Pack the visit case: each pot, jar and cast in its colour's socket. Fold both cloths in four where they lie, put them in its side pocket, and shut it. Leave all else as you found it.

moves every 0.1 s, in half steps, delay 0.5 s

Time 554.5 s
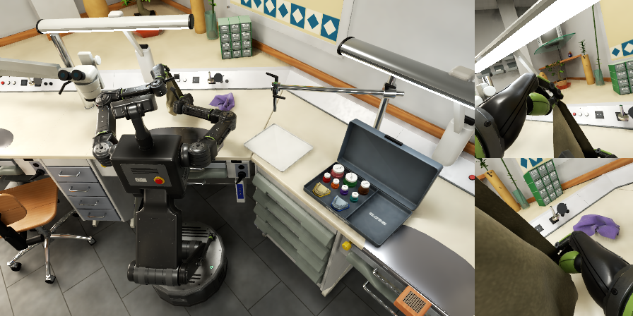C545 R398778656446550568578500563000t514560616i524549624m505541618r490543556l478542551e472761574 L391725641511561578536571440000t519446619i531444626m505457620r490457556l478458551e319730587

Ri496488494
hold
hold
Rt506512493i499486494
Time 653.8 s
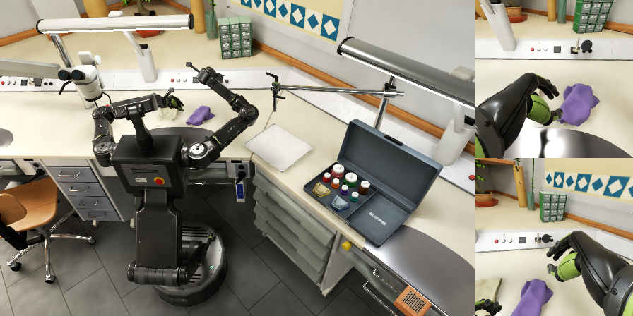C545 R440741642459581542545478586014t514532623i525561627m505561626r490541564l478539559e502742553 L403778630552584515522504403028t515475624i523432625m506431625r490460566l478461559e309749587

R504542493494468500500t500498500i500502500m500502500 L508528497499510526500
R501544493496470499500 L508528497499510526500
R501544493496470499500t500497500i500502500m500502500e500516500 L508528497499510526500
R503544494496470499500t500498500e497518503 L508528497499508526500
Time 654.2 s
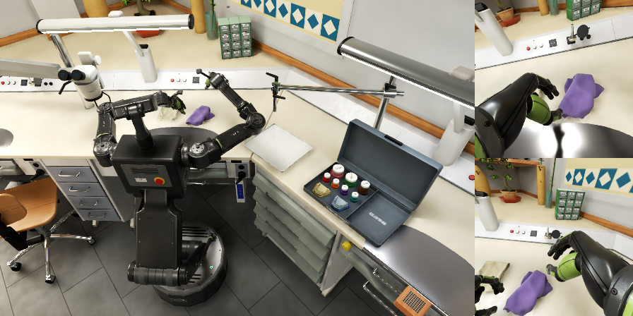C545 R443749639449580530524479595017t515531624i524563626m506563626r490541566l478539559e508748546 L405783629535593509515504401029t515475624i524431625m506431625r490460566l478461559e317746589

R503542494496468499500t500498500i500502500m500502500e495518506 L508526497498508523500
R501544493496468499500e491524510 L507518495498508517500
R500544494496470499500t500498500i500502500m500502500e487526515 L503512497499504513500
R498546493496470499500e483524522 L500506497500502506500
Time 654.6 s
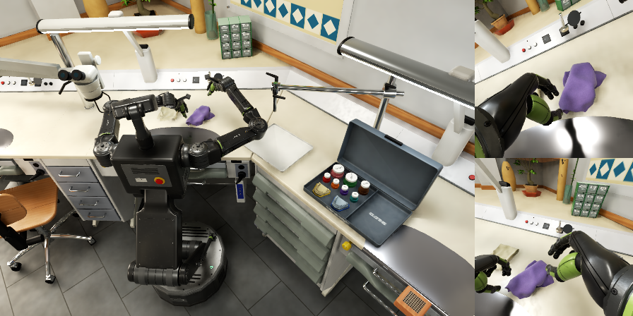C545 R444759637443581515501483599021t515529624i524565625m506565626r490541566l478539559e509753545 L407789629517598505507504400029t515475624i524431625m506431625r490460566l478461559e324745590

R498542493496470499500t500498500i500502500m500502500 L499500499
R498532493497476500500
R500518494497486500500
R498508496499494499500
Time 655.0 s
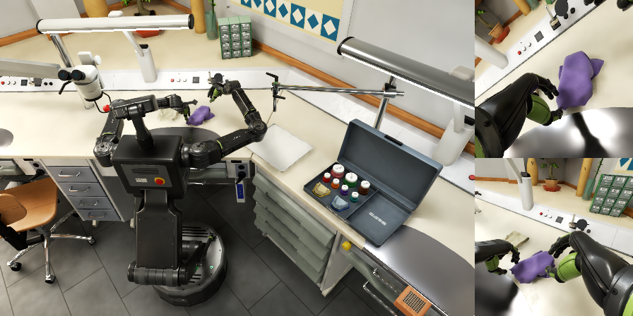C545 R445769635442582498478486597025t515527624i524567625m507567625r490541566l478539559e507757547 L408795628501600504500504400029t515475624i524431625m506431625r490460566l478461559e331745590

R497500497500498500500
R499498499
hold
hold
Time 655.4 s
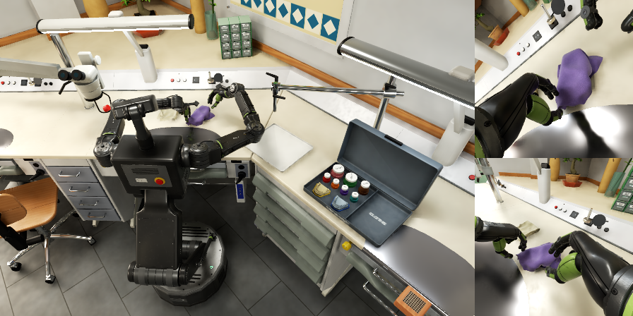C545 R445777634444581485460489591029t515525624i524569625m507569625r490541566l478539559e504761550 L408795629500600504500504400029t515475624i524431625m506431625r490460566l478461559e331745590

hold
L497498497
R496496499 L496498499
hold
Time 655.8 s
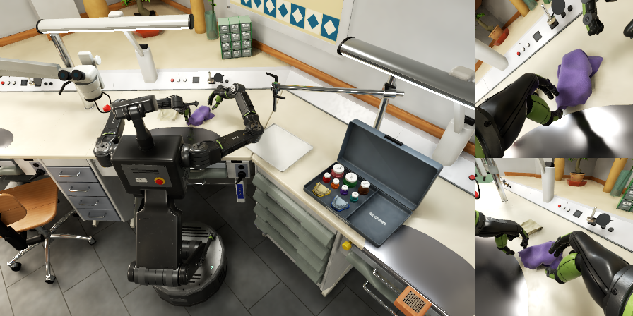C545 R446778634444581484458489590029t515525624i524569625m507569625r490541566l478539559e504761550 L408795629500600504500504400029t515475624i524431625m506431625r490460566l478461559e331745590

hold
R497498497 L497498497
hold
L499504499
L499512499
L499520501e507506501
L499522501497500500500
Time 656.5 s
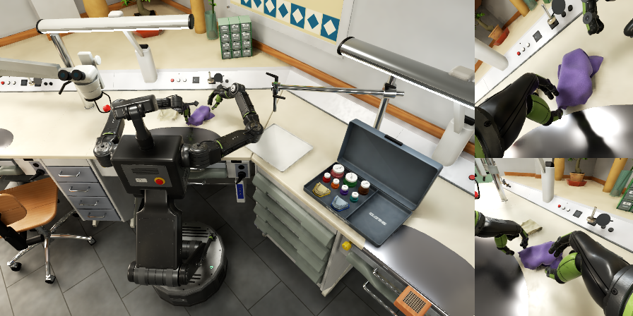C545 R445778634444581484458489590029t515525624i524569625m507569625r490541566l478539559e504761550 L408795629500600504500504400029t515475624i524431625m506431625r490460566l478461559e331745590

L499520501
L500522500
L499518501
L497512500
L497510497
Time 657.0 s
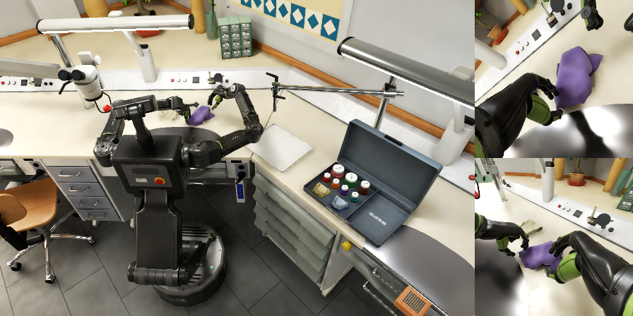C545 R445778634444581484458489590029t515525624i524569625m507569625r490541566l478539559e504761550 L408799629500600503500503400029t515475624i524431625m506431625r490460566l478461559e331747590

L497510497
L499506499
L499502499
hold
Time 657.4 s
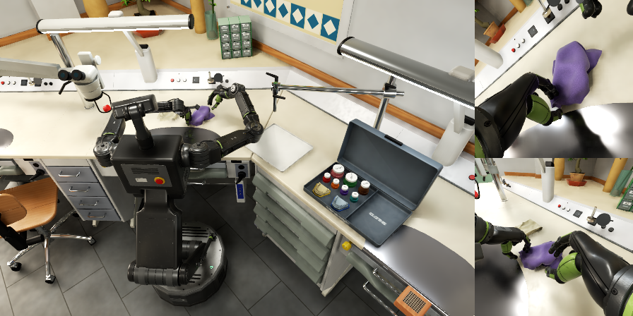C545 R445778634444581484458489590029t515525624i524569625m507569625r490541566l478539559e504761550 L408803630500600502500502400029t515475624i524431625m506431625r490460566l478461559e332749590

hold
hold
L499502499
hold
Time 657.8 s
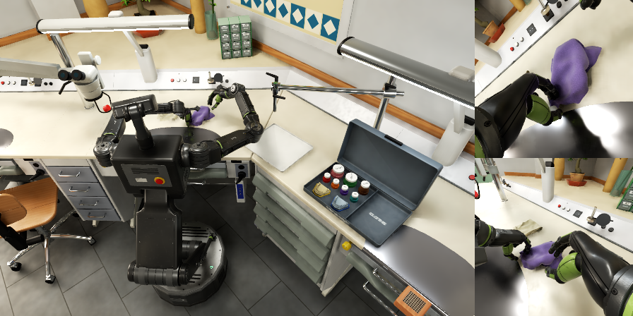C545 R445778634444581484458489590029t515525624i524569625m507569625r490541566l478539559e504761550 L408805629500600502500502400029t515475624i524431625m506431625r490460566l478461559e332750590

L497504497t501495499i500503499m500502499
Lt501488498i499506499m500505499r500500497l500500498
Lt502478494i499511497m500510497l501500497
Lt502477492i499511497m500511496r500500497
Lt502481493i499511497m500510496r500500497l501499498
Li499508498m500507498r500500497l501499498
Li499509498r500500497l500500498
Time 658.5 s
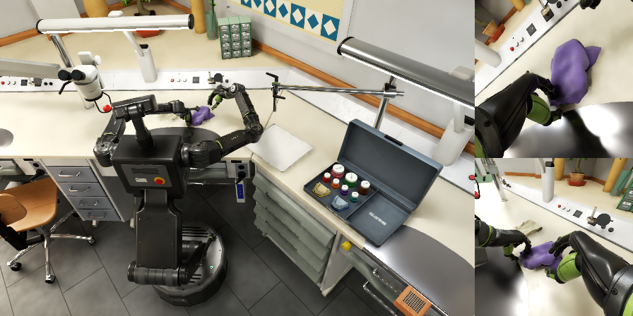C545 R445778634444581484458489590029t515525624i524569625m507569625r490541566l478539559e504761550 L408805629500600502500502400027t515474624i523433625m506433624r490460566l478461559e332750590

L499498499t501490496m499506498r500500497l500500498
Lt501491497m499506499l500500498
Lt500492498r500499498l500499498
Li499509498l500499498
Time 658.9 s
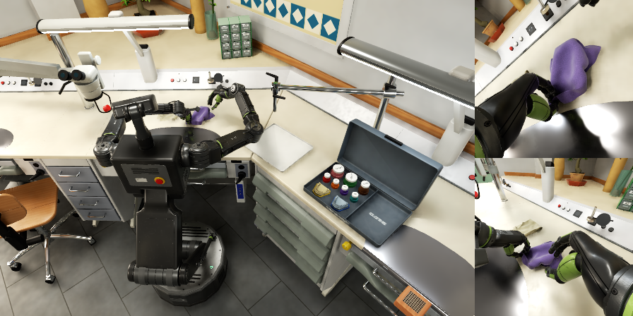C545 R445778634444581484458489590029t515525624i524569625m507569625r490541566l478539559e504761550 L408806629500600502500502400000t517454619i523441623m506443621r490460561l479460556e332751590

L497500497503500500500t501489496i499510497m500506498r499499499
Li499511496m500507497r499499499l500499499
Lt501486494i498512496m500509497
Lt501485493i497513496m500509496r500499499
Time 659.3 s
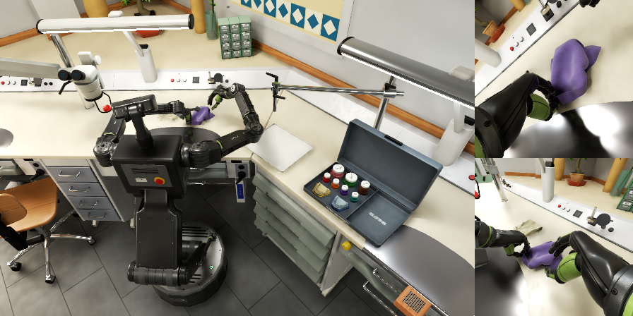C545 R445778634444581484458489590029t515525624i524569625m507569625r490541566l478539559e504761550 L408806629500600502500502400000t517455620i523442624m506445623r490460558l479460553e332751590

Lt502481491i497515495m499511495r500498499
Lt502476488i497517493m499513493
Lt503475487i497518492m499513493
Lt503474486m499513493
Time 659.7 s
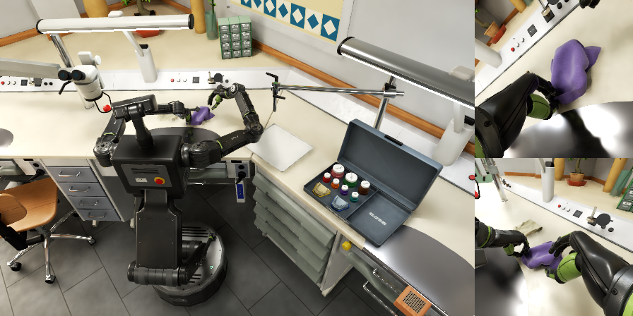C545 R445778634444581484458489590029t515525624i524569625m507569625r490541566l478539559e504761550 L408806629500600504500504400000t517455621i524443625m506446624r490458557l478458551e331750590

hold
hold
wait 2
L499498499
R499496499499500501500 L500492500
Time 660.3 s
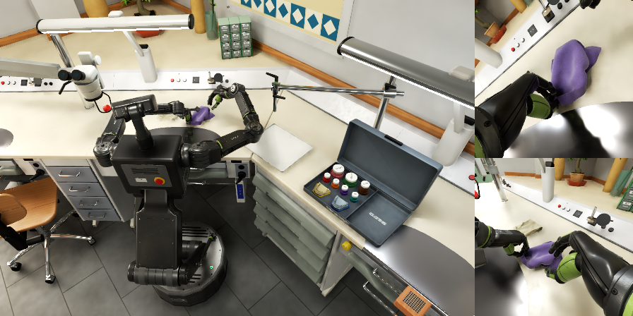C545 R445778634444581484458489590029t515525624i524569625m507569625r490541566l478539559e504761550 L408806629500600504500504400000t518454621i526443625m502450622r490457556l478458551e331750590

R499496499497502503500 L501482501i494518492
R499496499497504503500 L500474503503500500500
R498494496497504503500 L500470503503502500500
R498494496497502506500 L499470501i495519492
R499494499497502506500 L500472503e506482500
R499496499496502504500 L500472503501500499500e506480500
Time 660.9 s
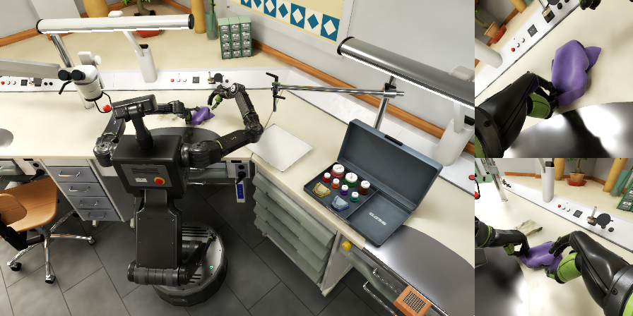C545 R445777634443581483459490590029t515525624i524569625m507569625r490541566l478539559e504761550 L408805630500600503500503400000t518454621i526443625m502450622r490457556l478458551e332750590

R499496499497504503500 L500470503501502499500i498520491
R499496499499504504500 L500466503503504497500
R497494497497502506500 L499462504504504496500
R498494496496502504500 L497458506504506493500
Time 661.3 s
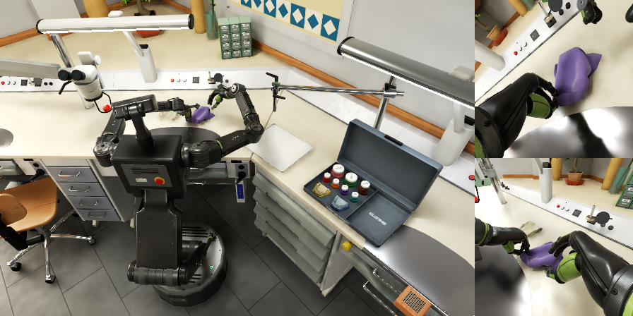C545 R445777634440578483461490592029t515525624i524569625m507569625r490541566l478539559e504762550 L409799631500600505499505400000t516454621i523442626m502451622r490457556l478458551e332746590

R499496499496502504500 L495456509505506491500
R499496499499504504500 L496454507505506491500
R497496497499504504500 L496454507505506491500
R500496497496502504500 L496456507505506491500
